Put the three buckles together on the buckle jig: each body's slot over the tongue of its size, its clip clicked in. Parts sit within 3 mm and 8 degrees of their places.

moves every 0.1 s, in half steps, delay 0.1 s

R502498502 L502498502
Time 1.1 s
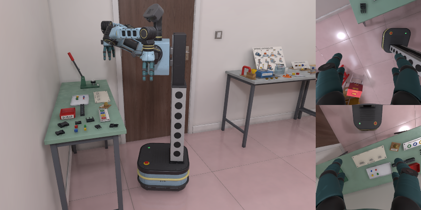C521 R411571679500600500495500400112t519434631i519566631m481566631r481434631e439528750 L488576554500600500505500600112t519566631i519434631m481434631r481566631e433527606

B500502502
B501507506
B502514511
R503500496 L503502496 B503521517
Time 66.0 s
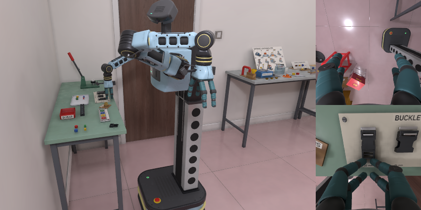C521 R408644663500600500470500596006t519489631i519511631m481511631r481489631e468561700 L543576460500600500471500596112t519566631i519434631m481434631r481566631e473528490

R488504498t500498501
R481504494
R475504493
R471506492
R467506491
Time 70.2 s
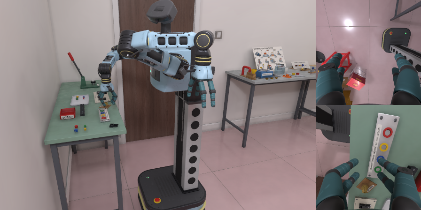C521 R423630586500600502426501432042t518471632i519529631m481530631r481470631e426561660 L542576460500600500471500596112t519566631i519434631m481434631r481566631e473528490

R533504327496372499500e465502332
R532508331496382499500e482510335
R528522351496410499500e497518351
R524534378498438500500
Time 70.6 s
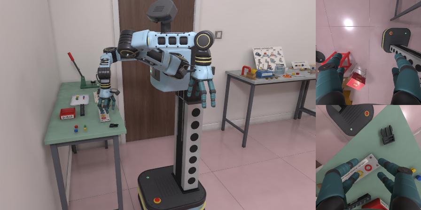C521 R427631562501600501478501403042t518471632i519529631m481530631r481470631e422562633 L542576460500600500471500596112t519566631i519434631m481434631r481566631e473527490

R516542422498466502500
R508544459
R503532486
R500518498
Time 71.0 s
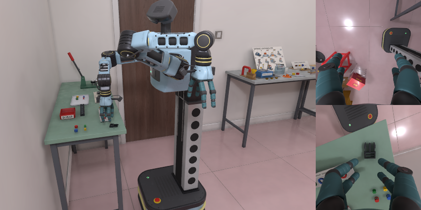C521 R429638548500600501498501400042t518471632i519529631m481530631r481470631e423566623 L542576459500600500471500596112t519566631i519434631m481434631r481566631e473528490

hold
hold
hold
hold
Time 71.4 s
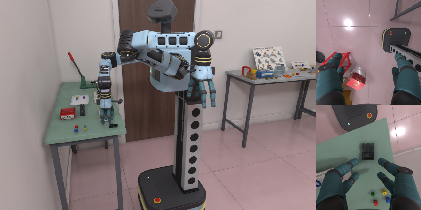C521 R429639548500600500498500400042t518471632i519529631m481530631r481470631e423567622 L542576460500600500471500596112t519566631i519434631m481434631r481566631e473528490

hold
hold
R501500504
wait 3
R500512502
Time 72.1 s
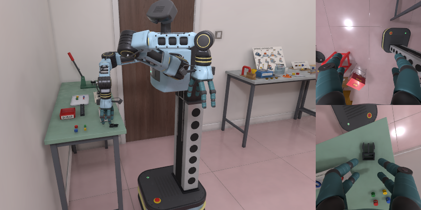C521 R429639549500600500498500400042t518471632i519529631m481530631r481470631e423567623 L542576460500600500471500596112t519566631i519434631m481434631r481566631e473528490

R500524502
R500534502498500500500
R500536502t500507500i500494500m500494500r500506500
R502530502t500504500i500498500m500497500r500503500
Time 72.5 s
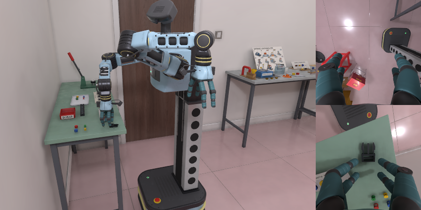C521 R429645549500600500498500400037t518474632i519527631m481528631r481472631e423569623 L542576459500600500471500596112t519566631i519434631m481434631r481566631e473528490

R502522502t500506498i500492498m500492498r500508498
R502512502t500505500i500495500m500495500r500505500
Rt500505500i500495500m500495500r500505500
Rt500499500i500501500m500496500r500504500
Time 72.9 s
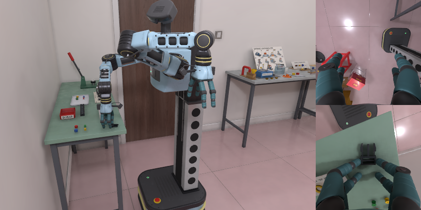C521 R429646549500600500498500400031t518477631i519524631m481522631r481478631e424570622 L542576460500600500471500596112t519566631i519434631m481434631r481566631e473528490

Rt500502500i500497500m500499500r500501500
Rt500506498i500490497m500492497r500508497
R502500502t500512497i500483495m500485495r500515495
R502478502t500514496i500480493m500483494r500517494
R500448510500504500500t500513496
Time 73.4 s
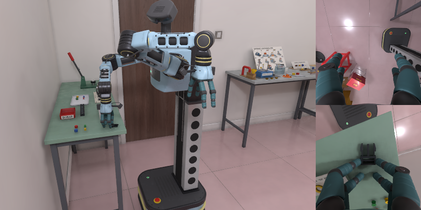C521 R429646549500600500498500400028t518478631i519522631m481512628r481488628e424570622 L542576460500600500471500596112t519566631i519434631m481434631r481566631e473528490

R494418542500518500500t500514496i500479493m500493497r500507497e487452544
R489406584500538500500
R483422627500566500500
R478448659500590500500
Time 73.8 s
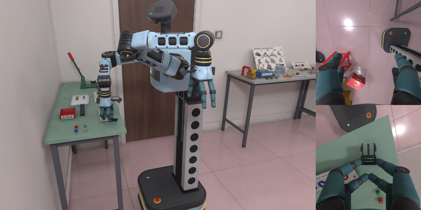C521 R428634556500600499486499401027t518479631i519523631m481506626r481493626e422563634 L542576459500600500471500596112t519566631i519434631m481434631r481566631e473528490

R476474679502608498500
R475488685502616498500e544488676
R477496687502620498500e565490674
R477498687502622498500e586492670
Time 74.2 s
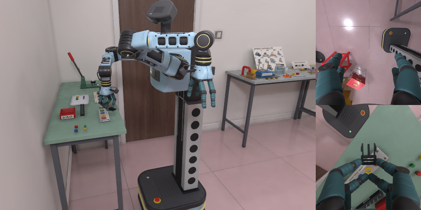C521 R423630587500600499429499430027t518479631i519523631m481506626r481493626e427561663 L542576460500600500471500596112t519566631i519434631m481434631r481566631e473528489

R477500687502622498500e605498660
R477500687502622498500e620498644
R477502687502622498500
R477502687502622498500
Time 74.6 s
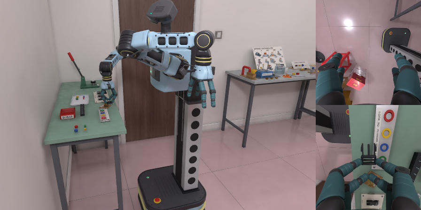C521 R419630613500600499402500481027t518479631i519523631m481506626r481493626e445560687 L542576460500600500471500596112t519566631i519434631m481434631r481566631e473528489

R474500689502622498500
R474500689502622500500
R476500689502622500500
R477502687504620499500e605500533
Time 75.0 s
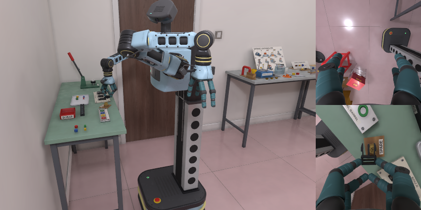C521 R414630642500600499411501547027t518479631i519523631m481506626r481493626e467560700 L542576460500600500471500596112t519566631i519434631m481434631r481566631e473528490

R477510687504614499500e585504521
R478520679502604498500
R482542651502578500500
R487560616502552500500
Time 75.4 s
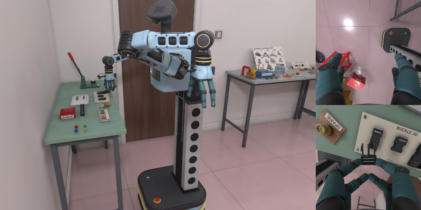C521 R410633674501600498459502591027t518479631i519523631m481506626r481493626e478560703 L542576460500600500471500596112t519566631i519434631m481434631r481566631e473528490

R494566572504528501500
R498558538
R501538516
hold
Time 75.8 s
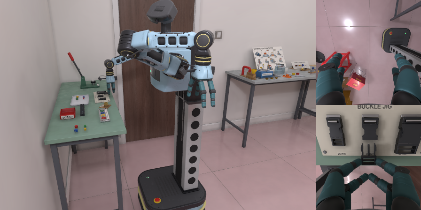C521 R409642683501600499470501595027t518479631i519523631m481506626r481493626e477560703 L542576460500600500471500596112t519566631i519434631m481434631r481566631e473528490

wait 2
R502500498
hold
R500500498
R499500496500500498500
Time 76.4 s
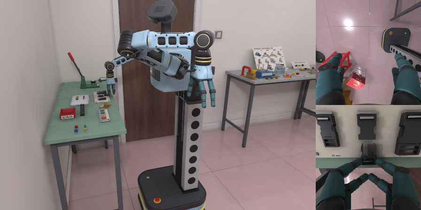C521 R409643683501600500470500596027t518479631i519523631m481506626r481493626e477560703 L542576460500600500471500596112t519566631i519434631m481434631r481566631e473528490

R499500494
R499502494
R497500495500500498500
R495500497
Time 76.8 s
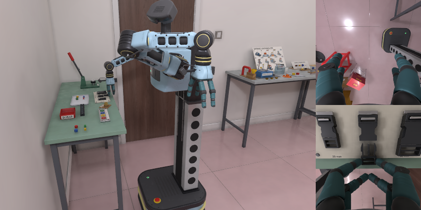C521 R408644682502600500470500596027t518479631i519523631m481506626r481493626e476560702 L542576460500600500471500596112t519566631i519434631m481434631r481566631e473528490

R493498496
R489498496
R483498493
R477500491500500502500
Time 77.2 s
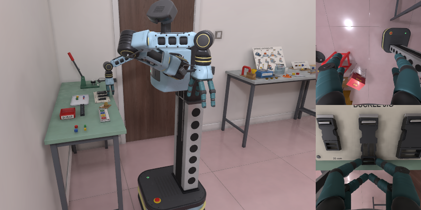C521 R406644682502600500470500596027t518479631i519523631m481506626r481493626e473560702 L542576460500600500471500596112t519566631i519434631m481434631r481566631e473528490

R475502491499500504500t500506498i500488497m500498499r500502499
R475502491t500501500i500501500m500501500r500501500
R481500492t500498500i500502500m500502500r500498500
R489498496500500502500t500496500i500504500m500504500r500496500
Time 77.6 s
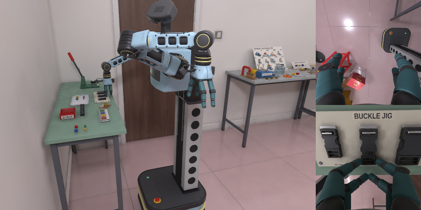C521 R402644680501600500471500596030t518478631i519525631m481508626r481493626e470561701 L542576460500600500471500596112t519566631i519434631m481434631r481566631e473528490

R504498501t500492500i500506500m500513502r500487502
R523498509t500493500i500507500m500515504r500484504
R535500511500500502500t500511501i500488500m500504505r500496505
R531500510t500512500i500488500m500501503r500499503
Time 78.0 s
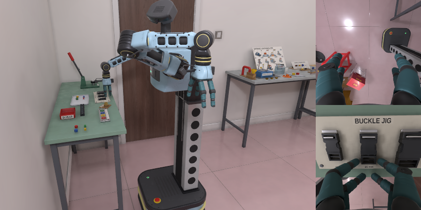C521 R404644681500600500471500596039t518473631i519528631m481520630r481480630e472561702 L542576460500600500471500596112t519566631i519434631m481434631r481566631e473528490

R521502506t500512500i500487500
R510502502t500506499m500496500r500504500
Rt500501500i500498500m500499500r500501500
R500500500t500506498i500491497m500491497r500509497
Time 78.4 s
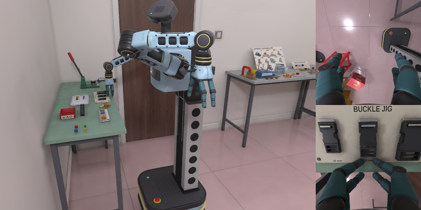C521 R406644682500600500470500596015t518485631i519517631m481516631r481484631e475560702 L542576460500600500471500596112t519566631i519434631m481434631r481566631e473528490

Rt500510496i500484493m500484494r500515494
R498500500t500513495i500480492m500481492r500519492
Ri500486494r500514494
Rt500493503i500508504m500508504r500493504
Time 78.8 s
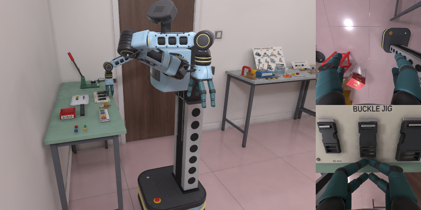C521 R406644682500600500471500596000t518493628i519505627m481506627r481494627e474560702 L542576460500600500471500596112t519566631i519434631m481434631r481566631e473528490

R500498498r500492504
Rm500507503
hold
hold
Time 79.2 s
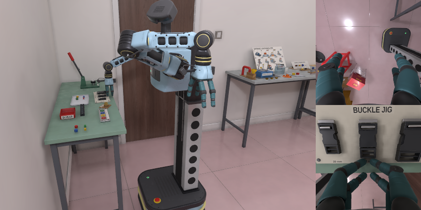C521 R406644682500600500471500596009t518487631i519512631m481513631r481488631e474560702 L542576460500600500471500596112t519566631i519434631m481434631r481566631e473528490

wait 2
R503500496
Ri500502501
Rt500499501
hold
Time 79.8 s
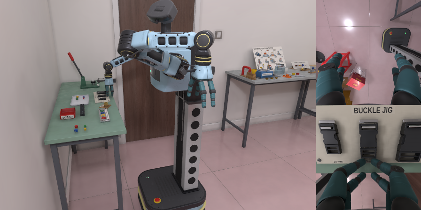C521 R406644681500600500471500596011t518486631i519514631m481513631r481487631e474560702 L542576460500600500471500596112t519566631i519434631m481434631r481566631e473528490

hold
Rt500499500
hold
R500502502
R494502501502498500500
R488502500
R484502499
R480502496t501500500
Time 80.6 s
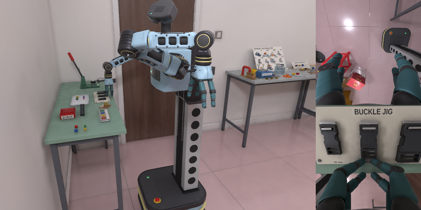C521 R405644681500600500470500595011t518486631i519514631m481513631r481487631e472560702 L542576460500600500471500596112t519566631i519434631m481434631r481566631e473528490

R477502493500500500500i500501500
R473502493i500501500
R469502492
R469502492t501501500
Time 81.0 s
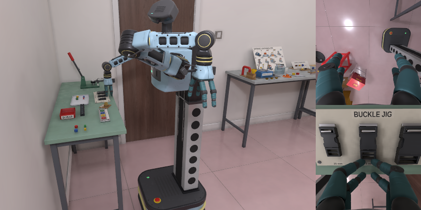C521 R404644681501600501470500595011t518486631i519513631m481513631r481487631e470561701 L543576460500600500471500596112t519566631i519434631m481434631r481566631e473528490

R469502490
R477502493t502501500
R490502498
R504502501
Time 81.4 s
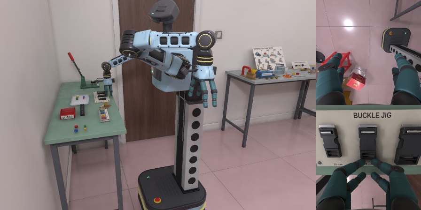C521 R404644681501600501470500595011t518486631i519513631m481513631r481487631e470561701 L543576460500600500471500596112t519566631i519434631m481434631r481566631e472528490

R515502505
R519502506t502501500
hold
Rt501500500
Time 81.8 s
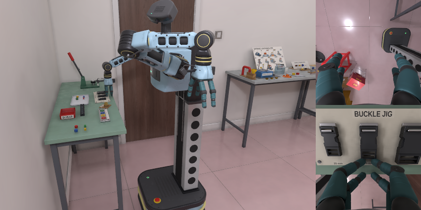C521 R405644681500600500470500595010t520487631i519514631m481513631r481487631e473560702 L542576460500600500471500596112t519566631i519434631m481434631r481566631e473528490

hold
Rt500499501
Ri500501501
R504498501t500498501
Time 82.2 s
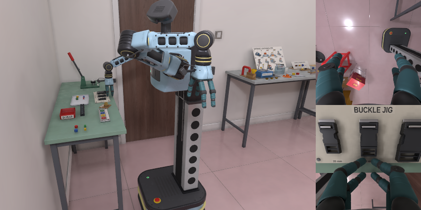C521 R406644682499600500470500595010t520488631i519514631m481513631r481487631e474560702 L542576460500600500471500596112t519566631i519434631m481434631r481566631e473528490

R504482501
R504458501t499492500i500506500m500506500r500494500e516502501
R504422501t498482500i500517499m500518500r500483500e525502505
R512392502t498472499i500527499m500529500r500472500e536506505
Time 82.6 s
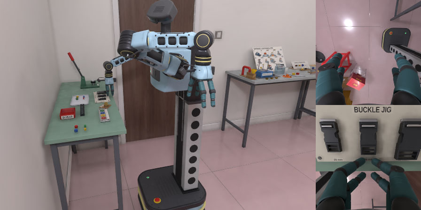C521 R406641682500600500470500595018t520483631i519517632m481516631r481484631e477560703 L542576460500600500471500596112t519566631i519434631m481434631r481566631e473528490

R525378507t499477500i500524500r500476500
R542378513
R558402518
R565428519498500498500
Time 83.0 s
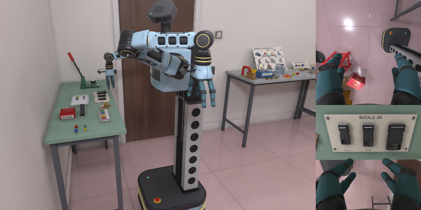C521 R411620684499600500470499595069t519457631i519542632m481542631r481459631e486561704 L542576460500600500471500596112t519566631i519434631m481434631r481566631e473528490

R562458519
R550478514
hold
R518496504
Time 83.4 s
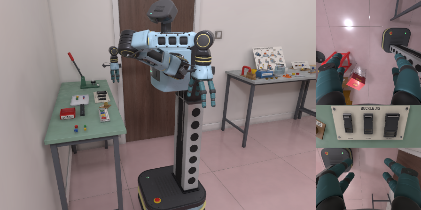C521 R419615686500600500470500595070t519457631i519543632m481543631r481458631e494561704 L542576460500600500471500596112t519566631i519434631m481434631r481566631e473528490

hold
hold
hold
hold
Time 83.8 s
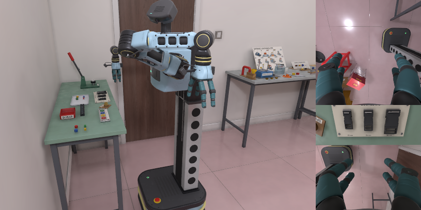C521 R420615686500600500470500595070t519457631i519543632m481543631r481458631e495561704 L542576460500600500471500596112t519566631i519434631m481434631r481566631e473528490

hold
hold
hold
hold
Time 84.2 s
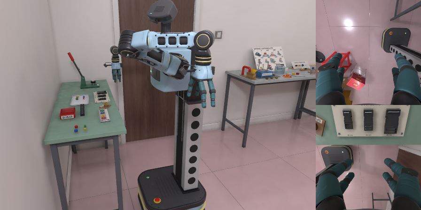C521 R421615687500600500470500595070t519457631i519543632m481543631r481458631e495561704 L542576460500600500471500596112t519566631i519434631m481434631r481566631e473528490

hold
hold
hold
hold
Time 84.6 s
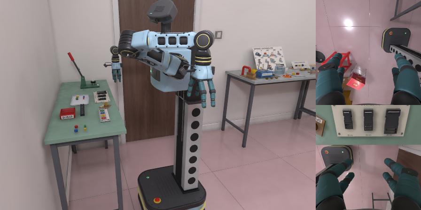C521 R421615687500600500470500595070t519457631i519543632m481543631r481458631e495561704 L542576460500600500471500596112t519566631i519434631m481434631r481566631e473528490

done
